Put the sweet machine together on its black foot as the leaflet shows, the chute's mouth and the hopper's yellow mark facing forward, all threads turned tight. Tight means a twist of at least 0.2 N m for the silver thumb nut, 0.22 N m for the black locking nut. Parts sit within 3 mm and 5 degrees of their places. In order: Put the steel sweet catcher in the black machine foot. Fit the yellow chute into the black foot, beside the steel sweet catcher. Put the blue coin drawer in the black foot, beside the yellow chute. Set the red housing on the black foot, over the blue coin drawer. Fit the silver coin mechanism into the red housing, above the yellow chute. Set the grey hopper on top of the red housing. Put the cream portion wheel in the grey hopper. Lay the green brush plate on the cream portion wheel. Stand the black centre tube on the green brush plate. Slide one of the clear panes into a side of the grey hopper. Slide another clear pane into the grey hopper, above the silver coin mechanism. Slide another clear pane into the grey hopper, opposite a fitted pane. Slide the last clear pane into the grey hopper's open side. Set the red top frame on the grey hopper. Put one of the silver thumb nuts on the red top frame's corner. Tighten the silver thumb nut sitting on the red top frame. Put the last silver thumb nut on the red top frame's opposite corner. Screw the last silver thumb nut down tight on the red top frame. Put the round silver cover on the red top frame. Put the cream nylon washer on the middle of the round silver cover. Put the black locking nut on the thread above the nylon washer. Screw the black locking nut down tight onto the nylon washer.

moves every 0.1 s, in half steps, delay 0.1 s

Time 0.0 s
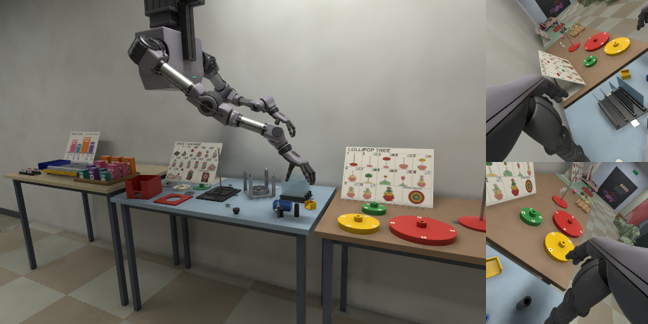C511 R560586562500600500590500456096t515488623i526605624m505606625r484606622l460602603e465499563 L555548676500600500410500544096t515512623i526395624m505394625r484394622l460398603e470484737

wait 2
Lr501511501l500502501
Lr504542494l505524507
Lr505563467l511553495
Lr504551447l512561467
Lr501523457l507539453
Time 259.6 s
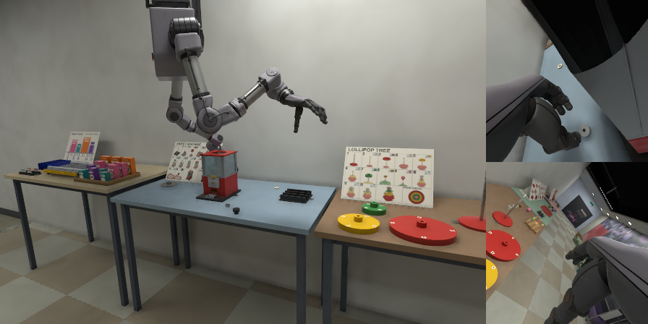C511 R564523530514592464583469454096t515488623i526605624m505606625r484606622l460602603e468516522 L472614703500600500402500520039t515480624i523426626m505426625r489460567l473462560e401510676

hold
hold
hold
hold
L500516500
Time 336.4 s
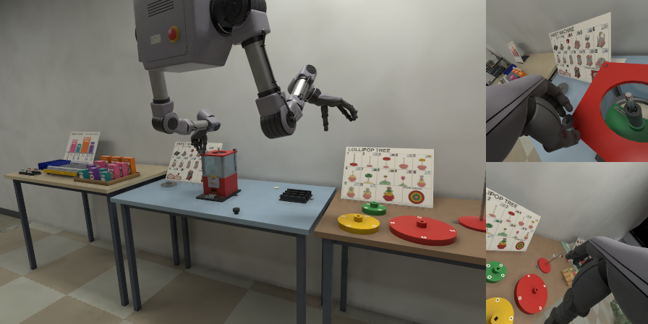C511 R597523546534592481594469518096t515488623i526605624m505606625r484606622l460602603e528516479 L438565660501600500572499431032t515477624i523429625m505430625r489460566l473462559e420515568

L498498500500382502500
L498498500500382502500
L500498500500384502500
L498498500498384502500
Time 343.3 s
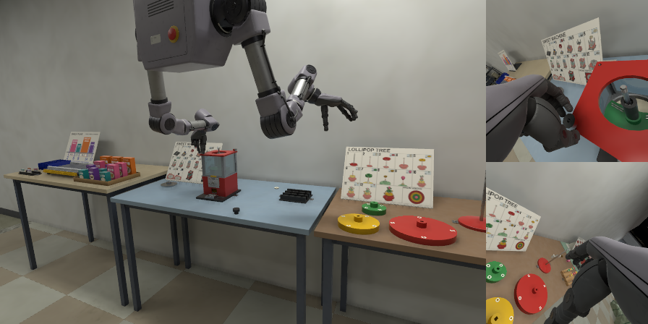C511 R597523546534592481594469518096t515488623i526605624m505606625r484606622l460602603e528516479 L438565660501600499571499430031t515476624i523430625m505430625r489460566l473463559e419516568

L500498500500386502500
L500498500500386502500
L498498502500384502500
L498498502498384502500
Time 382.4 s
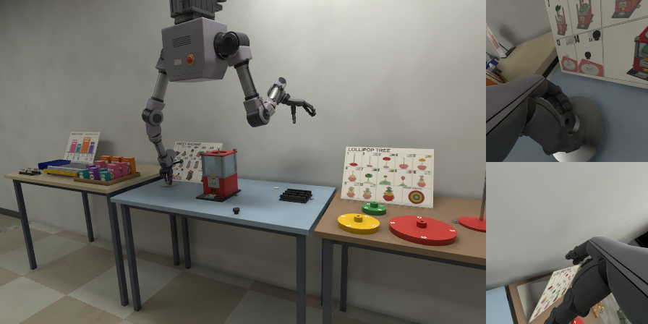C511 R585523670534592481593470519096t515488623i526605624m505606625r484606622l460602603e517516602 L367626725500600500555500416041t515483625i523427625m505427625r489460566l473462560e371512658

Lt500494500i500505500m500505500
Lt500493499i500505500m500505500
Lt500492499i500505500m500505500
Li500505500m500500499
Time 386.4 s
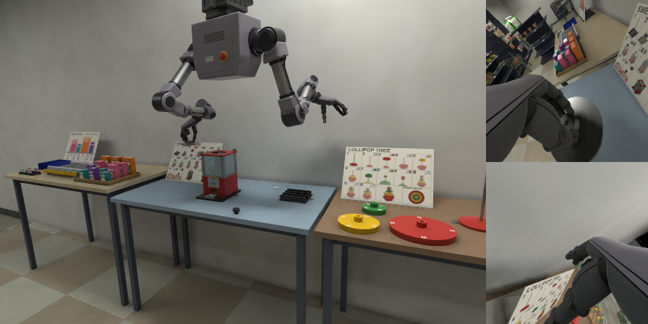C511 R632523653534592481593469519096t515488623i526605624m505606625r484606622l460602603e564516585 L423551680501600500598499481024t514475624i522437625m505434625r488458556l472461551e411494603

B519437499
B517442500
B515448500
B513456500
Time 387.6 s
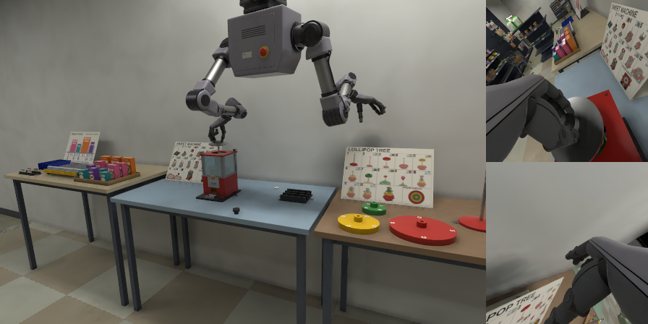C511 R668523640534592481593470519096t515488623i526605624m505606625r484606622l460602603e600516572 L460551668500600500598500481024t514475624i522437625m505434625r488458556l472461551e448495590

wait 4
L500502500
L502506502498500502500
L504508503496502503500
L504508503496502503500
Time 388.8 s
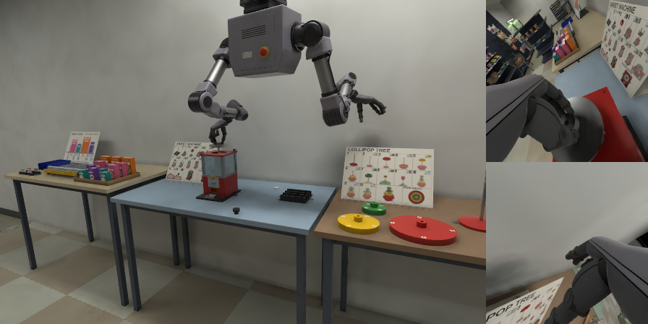C511 R668523640534592481593470519096t515488623i526605624m505606625r484606622l460602603e600516572 L461554668498600498598501480024t514475624i522437625m505434625r488458556l472461551e450497591

L500492500
hold
hold
hold
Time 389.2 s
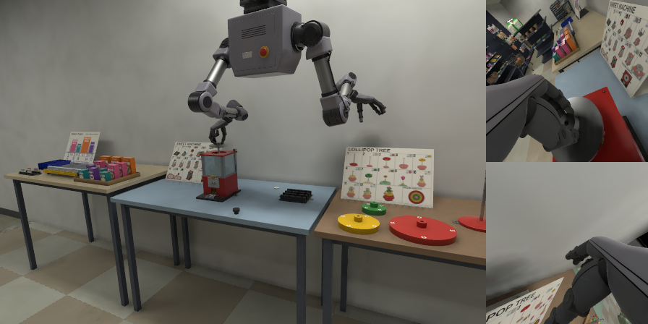C511 R668523640534592481593470519096t515488623i526605624m505606625r484606622l460602603e600516572 L461554668498600498598501480024t514475624i522437625m505434625r488458556l472461551e450496591

hold
L500496500
L500494500
hold
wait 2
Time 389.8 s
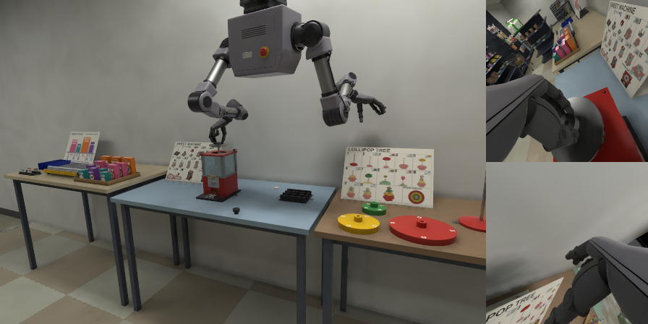C511 R668523640534592481593470519096t515488623i526605624m505606625r484606622l460602603e600516572 L461553668498600498598501480024t514475624i522437625m505434625r488458556l472461551e450496591

hold
L500498500
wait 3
L500500500
L498504502498500502500
L498506502
L500506502
L500508500
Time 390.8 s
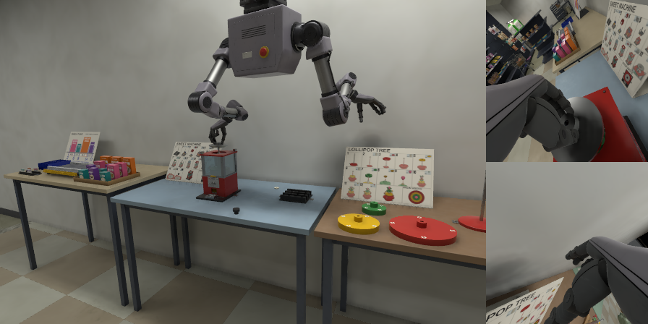C511 R668523640534592481593470519096t515488623i526605624m505606625r484606622l460602603e600516572 L460554668498600497598502480024t514475624i522437625m505434625r488458556l472461551e450497592

L500508500
L500506500
hold
hold
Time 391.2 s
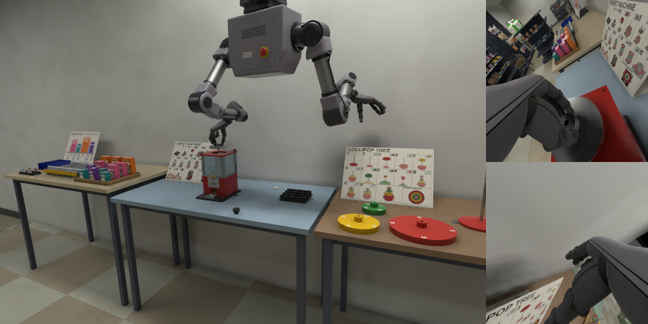C511 R668523640534592481593470519096t515488623i526605624m505606625r484606622l460602603e600516572 L460555668498600497598502480024t514475624i522437625m505434625r488458556l472461551e450497592

hold
L500510500
L500524500
L500528500
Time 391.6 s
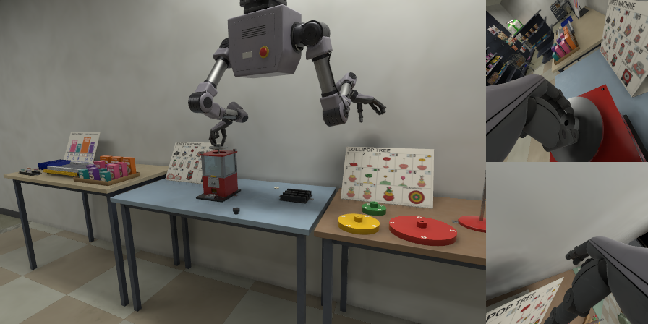C511 R668523640534592481593470519096t515488623i526605624m505606625r484606622l460602603e600516572 L461559668498600497598502480024t514475624i522437625m505434625r488458556l472461551e451497592

L500526498
L500516498
L500504500500498500500
hold
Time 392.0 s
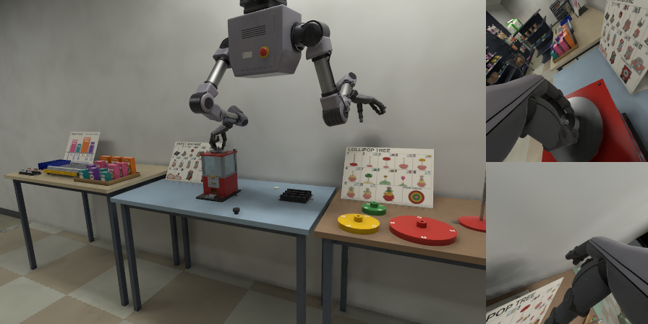C511 R668523640534592481593470519096t515488623i526605624m505606625r484606622l460602603e600516572 L460562668498600497598502481024t514475624i522437625m505434625r488458556l472461551e451498592

L500498500
hold
L500502500
L500506500
L500508500i500508497m500512495r500499500l500499499
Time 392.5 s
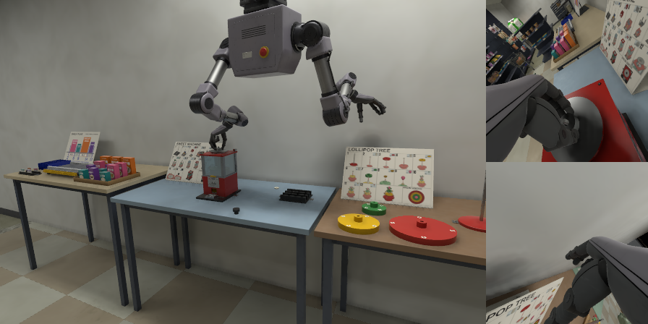C511 R668523640534592481593470519096t515488623i526605624m505606625r484606622l460602603e600516572 L460562668498600497598502481024t514475624i522437625m505434625r488458556l472461551e451498593

L502508500
L500506500
L500506500
hold
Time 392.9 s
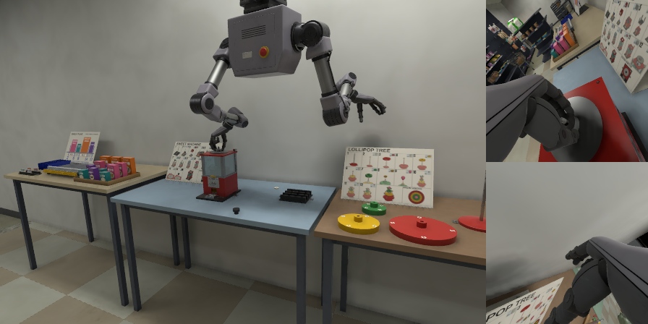C511 R668523640534592481593470519096t515488623i526605624m505606625r484606622l460602603e600516572 L461564668498600497598502481024t514475624i522437625m505434625r488457556l472460551e452498593

L500498500
hold
L500500500
hold
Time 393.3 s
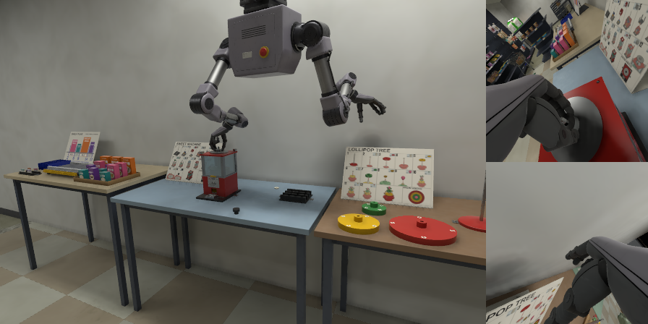C511 R668523640534592481593470519096t515488623i526605624m505606625r484606622l460602603e600516572 L461564668498600497598502481024t514475624i522437625m505434625r488457556l472460551e452498593

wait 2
Lt502482495m500511496
Lt501492498i500503499m500505498
Lt500501500i500499500m500500501
Lm500499500
Li500499500
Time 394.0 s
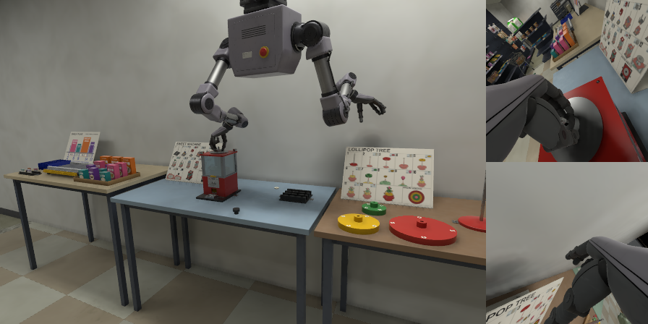C511 R668523640534592481593470519096t515488623i526605624m505606625r484606622l460602603e600516572 L461564668498600497598502481028t514477624i522435625m505432626r488457556l472460551e452498593

Lt500501500i500499500m500499499
Li500498500m500498500
Lt500505500i501494500m500494500r500501501l500501501
Lt500507500i501490500m500492500r500501505l500501504
Lt501505500r500503507l500501505
Lt501502500r500502507l500501505
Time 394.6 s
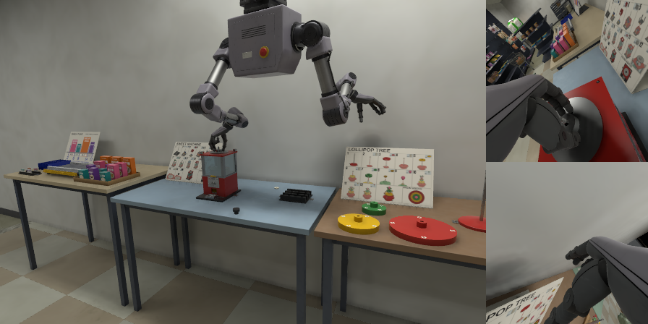C511 R668523640534592481593470519096t515488623i526605624m505606625r484606622l460602603e600516572 L461564668498600497598502481042t514483624i523426625m505425625r488459560l473461554e452499593

Lt501499500r500501505l500501504
Lt500499500r500500503l500501504
L500488500l500501503
L500470500
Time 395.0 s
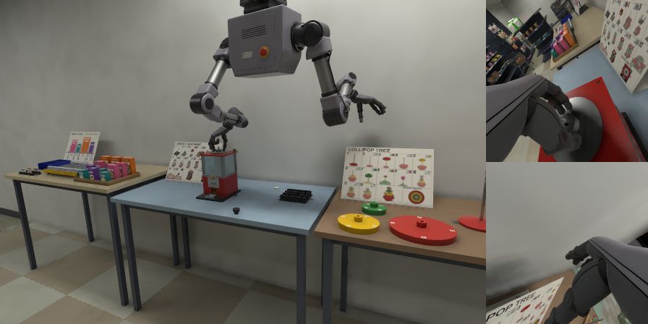C511 R668523640534592481593470519096t515488623i526605624m505606625r484606622l460602603e600516572 L461563668498600497598502481043t515482624i523425625m505424625r489460565l473462559e452498593

L500470500
hold
hold
hold
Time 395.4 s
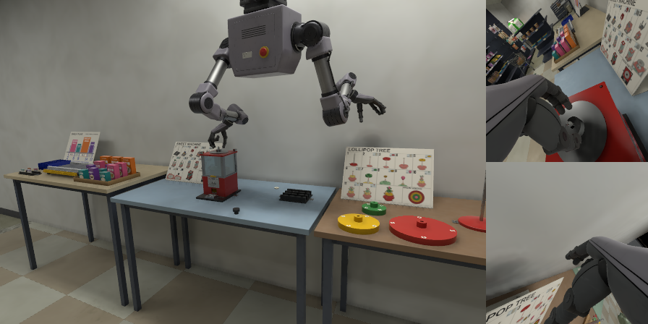C511 R668523640534592481593470519096t515488623i526605624m505606625r484606622l460602603e600516572 L461559668498600497598502481043t515482624i523425625m505424625r489460566l473462560e451498592

L500500500
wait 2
Li500499500
Lt500504501i501494502m500507497
Lt500514501i502484502m500522484
Lt500523500i502478500m500531464
Lt500524498i502479498m500524457
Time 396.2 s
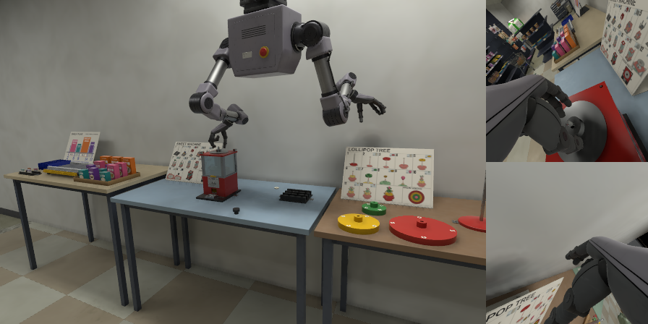C511 R668523640534592481593470519096t515488623i526605624m505606625r484606622l460602603e600516572 L461559668498600497598502481056t515500626i525405627m505452599r489460566l473462560e451498592

Lt500517497i501486497m500511470
Lm500501484
hold
hold
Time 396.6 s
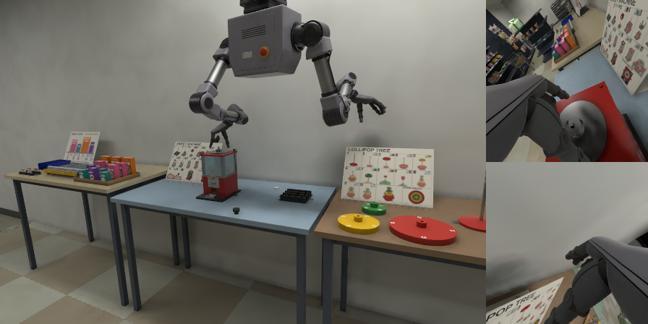C511 R668523640534592481593470519096t515488623i526605624m505606625r484606622l460602603e600516572 L461559668498600497598502481069t515512623i525400626m505456575r489460566l473462560e451498592

Lm500500499
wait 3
L517500524500520500500t500491502i500501500
L534500549500542500500t500488502i499504500
L548500565500556498500t500486500i499506499
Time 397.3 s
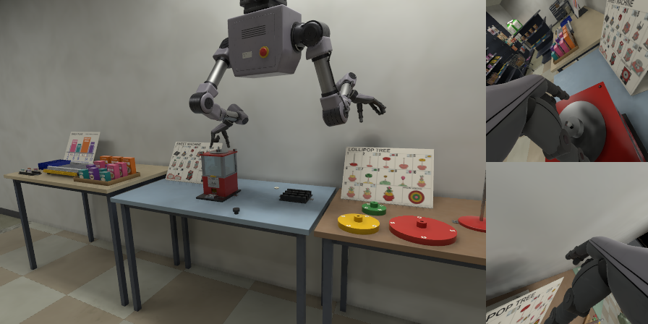C511 R668523640534592481593469519096t515488623i526605624m505606625r484606622l460602603e600516572 L464559673497600497594502467060t515505624i525404627m505456575r489460566l473462560e453500593

L552500567500562498500t500488495i499505498
L556498566502564498500t501489491i500503498
L557498558502564500500t501490487i500504497
L560500548502566500500t500490488i499507493
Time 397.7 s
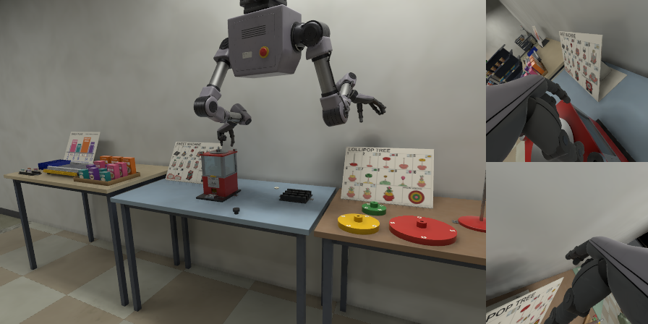C511 R668523640534592481593469519096t515488623i526605624m505606625r484606622l460602603e600516572 L474559685497600498574501433043t516491618i525409626m505456575r489460566l473462560e457503597

L561500540502564498500t500496493i500509489
L562500533501566496500t500496497i500509487
L563498529501566496500t500497499i500509491
L563498525500566498500t500496499i500501500m500500499
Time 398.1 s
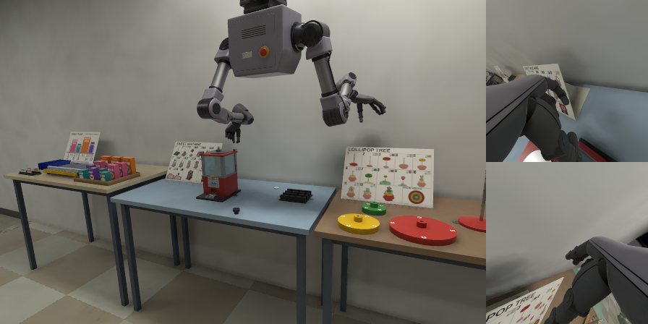C511 R668523640534592481593469519096t515488623i526605624m505606625r484606622l460602603e600516572 L487559693497600500535501406029t516483609i524421612m505456575r489460566l473462560e459505598

L566500521500564498500t500492499i500505499m500500497r500500498l500500498
L566500517500564498500t500499500i500501498m500500499r500500501l500501500
L565500513500564498500i500502497m500500501r500500501l500500501
L567498509500566498500i500501499l500500501
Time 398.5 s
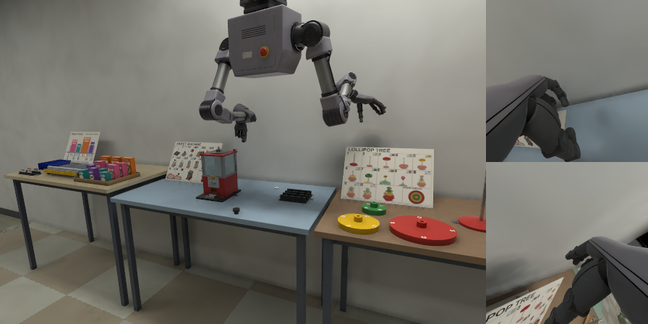C511 R668523640534592481593469519096t515488623i526605624m505606625r484606622l460602603e600516572 L502559698497600501482501402023t516479608i523426610m505456573r489460566l473463559e462508601

L568500505499564496500i500501500m500500501
L568502501499564496500
L571508497498566498500
L570522493498566500500
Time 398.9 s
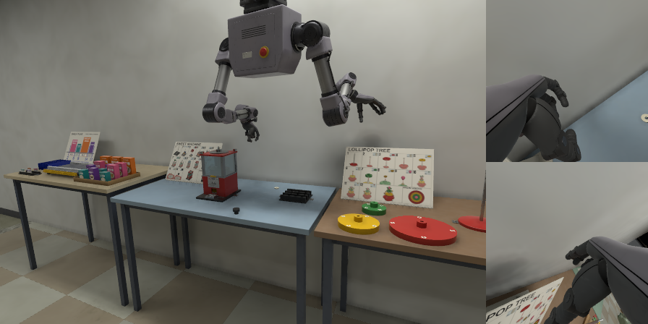C511 R668523640534592481593469519096t515488623i526605624m505606625r484606622l460602603e600516572 L517560698499600502439501421024t516480608i523426610m505456574r489460566l473463560e466511607

L568542489498564498500
L563572484498556498500
L556598477498548498500
L550614474498540498500
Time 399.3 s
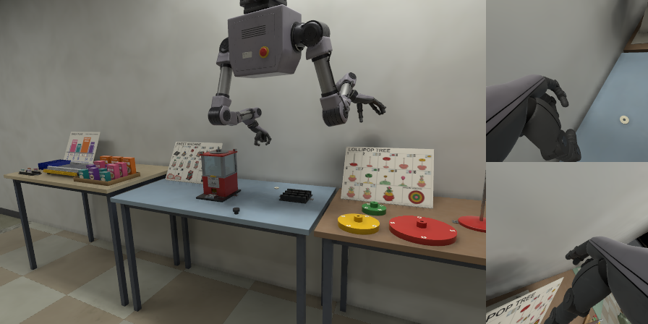C511 R668523640534592481593469519096t515488623i526605624m505606625r484606622l460602603e600516572 L531574695500600501412500452024t516480608i523426610m505456574r489460566l473463560e473515613

L542616475498534500500
L542622473498534500500
L542618473500532500500
L538612475500532500500
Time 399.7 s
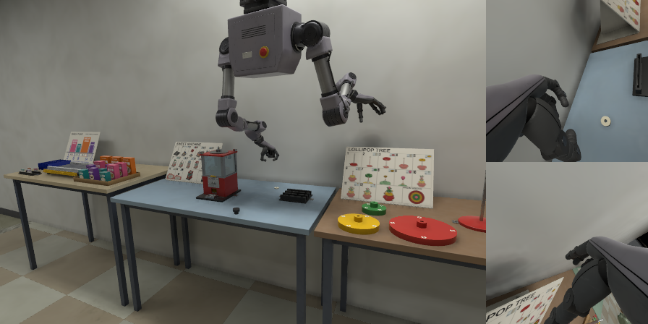C511 R668523640534592481593469519096t515488623i526605624m505606625r484606622l460602603e600516572 L539599689500600501403500476024t516480608i523426610m505456574r489460566l473463560e482518621

L535602476500528500500
L529584482500524498500
L520560487498518498500
L509530493
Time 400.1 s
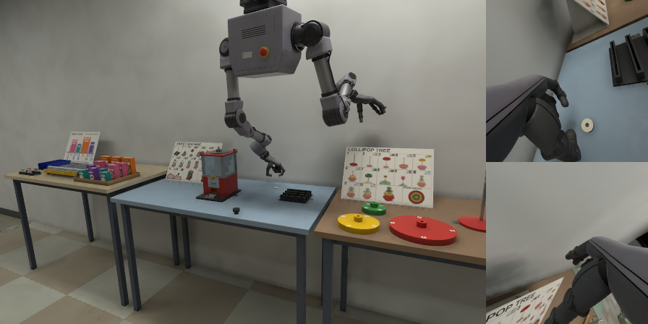C511 R668523640534592481593469519096t515488623i526605624m505606625r484606622l460602603e600516572 L545616685500600500400501492024t516480608i523426610m505456574r489460566l473463560e491519632

L502508498500502500500
hold
hold
L500500500
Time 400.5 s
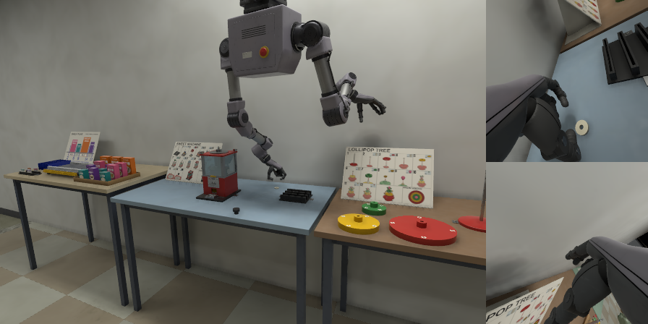C511 R668523640534592481593470519096t515488623i526605624m505606625r484606622l460602603e600516572 L546619685501600500400501494024t516480608i523426610m505456574r489460566l473463560e491519633

hold
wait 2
L500518498
L500536498
L502544500
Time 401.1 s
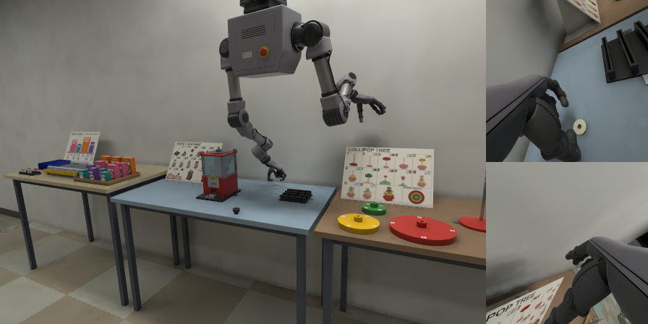C511 R668523640534592481593469519096t515488623i526605624m505606625r484606622l460602603e600516572 L546624685501600500400501494024t516480608i523426610m505456574r489460566l473463560e493519635

L502544502
L500544500
L500536502
L498522502500500502500
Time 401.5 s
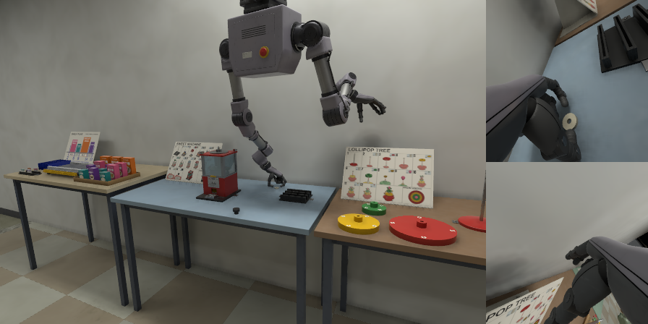C511 R668523640534592481593469519096t515488623i526605624m505606625r484606622l460602603e600516572 L546632685501600500400501494024t516480608i523426610m505456574r489460566l473463560e498518646

hold
hold
hold
hold
Lt500496500i500503500
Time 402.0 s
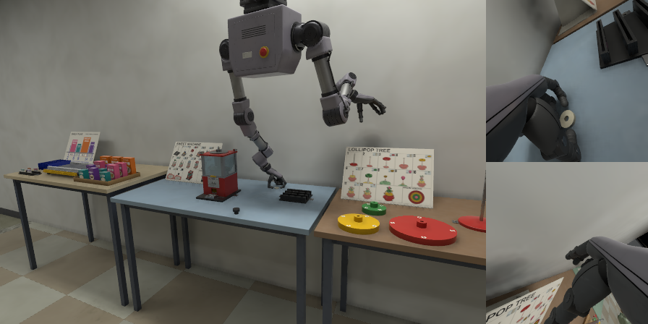C511 R668523640534592481593470519096t515488623i526605624m505606625r484606622l460602603e600516572 L546632685500600500400500494023t516480608i523427609m505456574r489460566l473463560e499518647

Lt500495500i500505500
hold
Li500504500
Li500504501
Lt500499500i500504501
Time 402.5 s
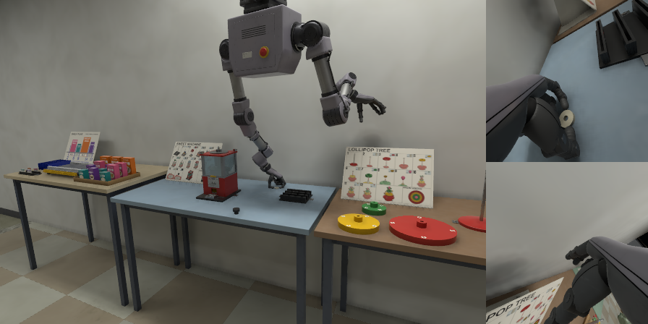C511 R668523640534592481593470519096t515488623i526605624m505606625r484606622l460602603e600516572 L546633685500600500400500494016t516475608i523432609m505456574r489460566l473463560e499518647

Lt500498500i500504500
L500502500t500497500i500505500
Lt500496500i500505500
Lt500499500i500501500
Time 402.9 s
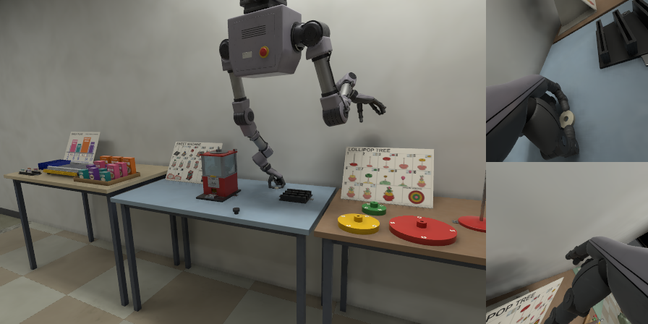C511 R668523640534592481593469519096t515488623i526605624m505606625r484606622l460602603e600516572 L546632685500600500400500494012t516474608i522437609m505456574r489460566l473463560e499517647

Lt500495498i500504498m500500497r500500497l500500498
Lt501491497i500508496
Lt501491497m500500497r500500497l500500497
Lt501490497i499510496m500500497r500500497
Lm500500497r500500497l500500498
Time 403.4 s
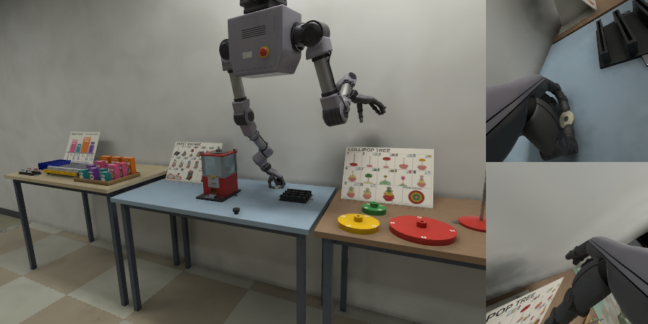C511 R668523640534592481593470519096t515488623i526605624m505606625r484606622l460602603e600516572 L546633685500600500400500494011t515473608i522437609m505456571r489460563l473463557e499518647

Lm500500497r500500497l500500498
Lm500500497r500500497l500500498
L498498500
L498492500m500500497r500499497l500499498
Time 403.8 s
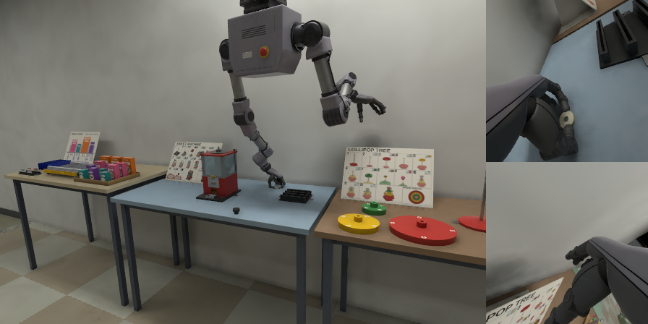C511 R668523640534592481593470519096t515488623i526605624m505606625r484606622l460602603e600516572 L546632685500600500400500494011t515473608i522437610m505456567r489460559l473463555e499518647

L500486500
L502482500i499510495m500500497l500499498
L496470497500502500500m500499498r500499499l500499498
L486446496500508500500
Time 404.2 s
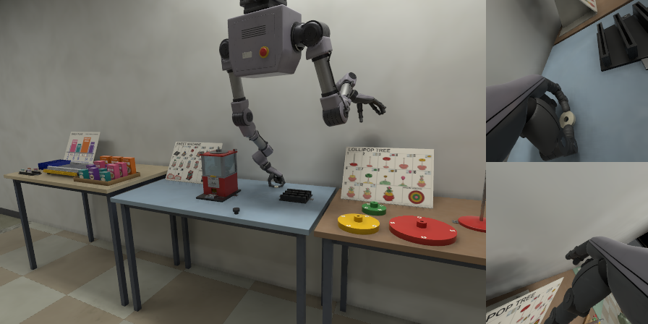C511 R668523640534592481593470519096t515488623i526605624m505606625r484606622l460602603e601516572 L546629685500600500400500494011t515473608i522437610m505456564r488459557l473461552e496519641

L475420493500514500500
L467398494500520500500
L461386493500524500500
L459378492500526500500
